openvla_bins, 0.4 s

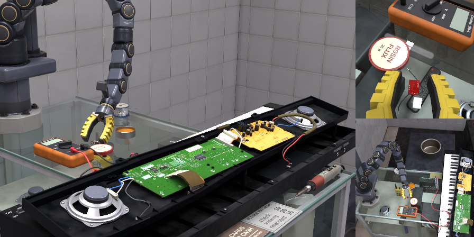R -221 47 1580, -26 79 -55, -95 -12 28, 34. Camera 557, 2 -95 -31

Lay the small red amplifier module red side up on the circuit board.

126 131 129 128 128 128 94
